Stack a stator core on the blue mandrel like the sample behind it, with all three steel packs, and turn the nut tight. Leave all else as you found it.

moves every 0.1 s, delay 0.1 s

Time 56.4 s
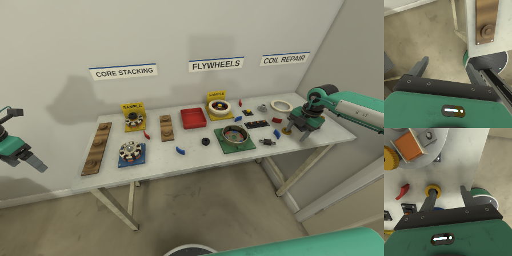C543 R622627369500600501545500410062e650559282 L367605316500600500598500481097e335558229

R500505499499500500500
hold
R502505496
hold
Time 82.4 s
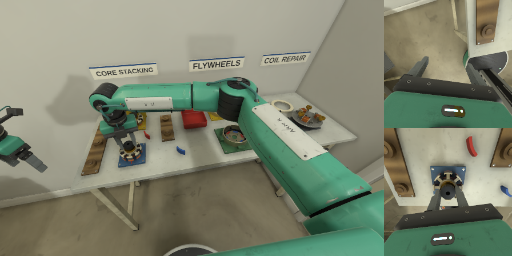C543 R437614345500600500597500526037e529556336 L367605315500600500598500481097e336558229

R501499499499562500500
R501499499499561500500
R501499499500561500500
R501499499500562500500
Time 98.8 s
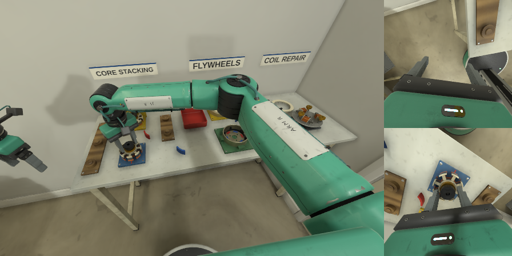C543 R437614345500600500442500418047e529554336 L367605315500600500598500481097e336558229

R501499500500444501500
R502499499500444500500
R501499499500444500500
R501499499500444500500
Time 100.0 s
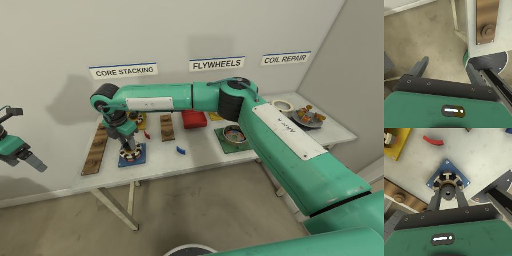C543 R437614345500600500590500455037e530556336 L367605315500600500598500481097e336558229

R501499498500550500500
R501499498500562500500
R501499499500563500500
R501499499500562500500
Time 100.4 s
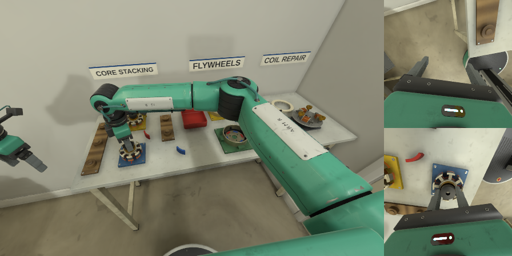C543 R437614345500600500541500409037e530555336 L367605315500600500598500481097e336558228

R501499499500561500500
R501499499499562500500
R501499499499562500500
R501499499499562500500
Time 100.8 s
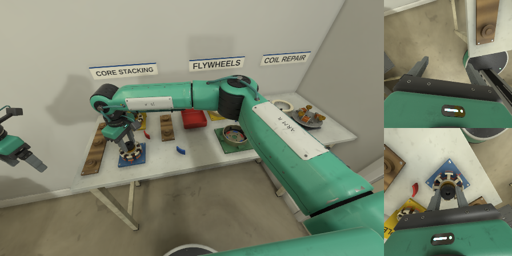C543 R437614346500600501455500411037e529554336 L367605315500600500598500481097e336558229

R501499499499560500500
R501499499499549500500
R501499499500538500500
R501499499500533500500
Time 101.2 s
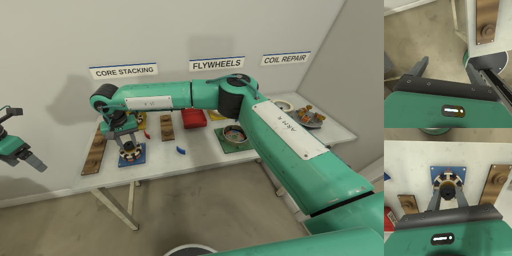C543 R437614345500600500405500469037e529553336 L367605315500600500598500481097e336558229

R501499499500531500500
R501499499500531500500
R501499499500531500500
R501499499500532500500
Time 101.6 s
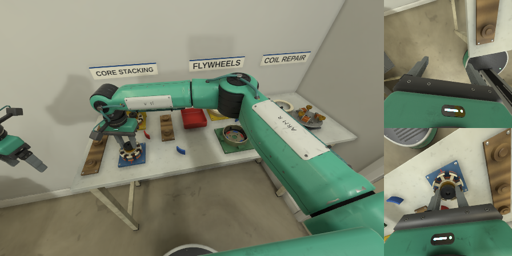C543 R437614345500600500401500514037e529553336 L367605315500600500598500481097e336558229

R501499499500532500500
R501499499500532500490
R502499499500531500500
R501499499500499500500
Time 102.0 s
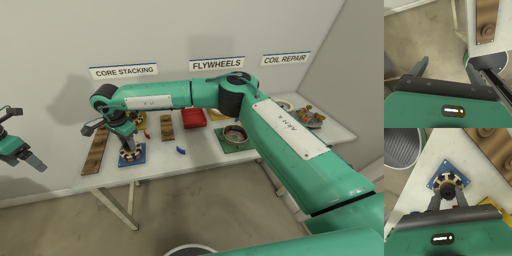C543 R437614345500600500417500556036e529552336 L367605315500600500598500481097e336558229

hold
hold
hold
hold
R501499499500511500500
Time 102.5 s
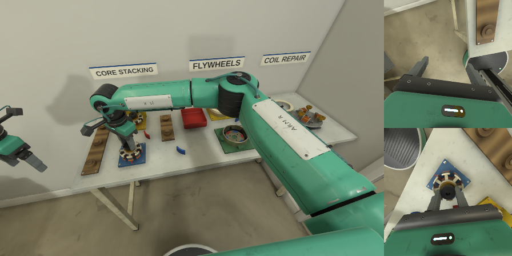C543 R437614345500600500415500552036e529552336 L367605315500600500598500481097e336558229

R501499499500524500500
R501499499500533500500
R502499500500535500500
R502499500500532500500
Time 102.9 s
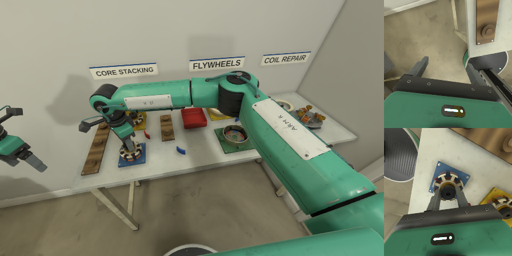C543 R437614345500600500435500576038e529551336 L367605315500600500598500481097e336558229

R502499499500526500500
R501499499500515500500
hold
R501499499500502500500
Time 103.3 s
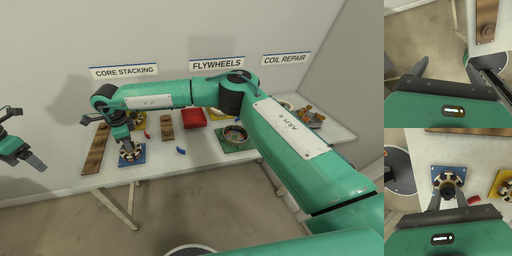C543 R437614346500600500460500592036e529551336 L367605315500600500598500481097e336558229

hold
R501499499500502500524
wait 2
R501499499
R501498499
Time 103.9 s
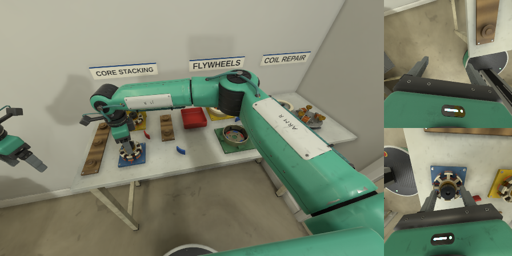C543 R437614346500600500461500592060e529551336 L367605315500600500598500481097e336558229

R501492499
R501484498
R503472493
R504462486
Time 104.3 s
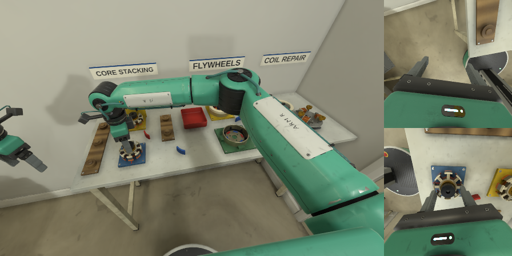C543 R437611345500600500461500592060e529549335 L367605315500600500598500481097e336558229

R506456476
R508458470
R507468476
R504479487
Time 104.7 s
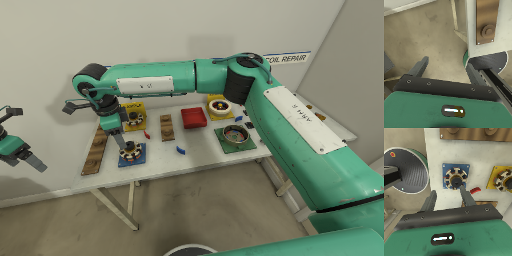C543 R439595337500600501461499592060e532539335 L367605315500600500598500481097e336558229

R502489495
hold
hold
hold
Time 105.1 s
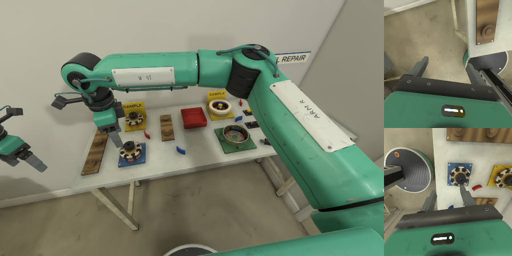C543 R440589333500600500461500592060e532536334 L367605315500600500598500481097e336558229

hold
hold
hold
hold
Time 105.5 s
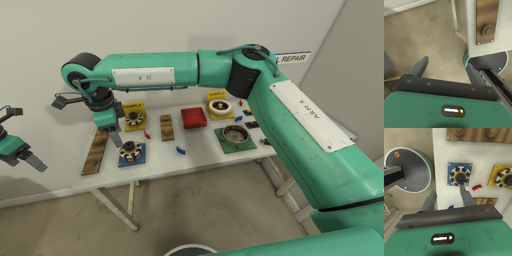C543 R440589333500600500461500592060e532536334 L367605315500600500598500481097e336558229

hold
hold
hold
hold
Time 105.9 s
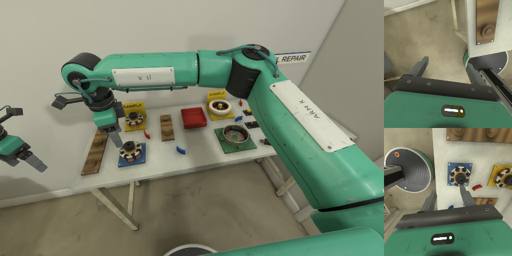C543 R440589333500600500461500592060e532536334 L367605315500600500598500481097e336558229

done
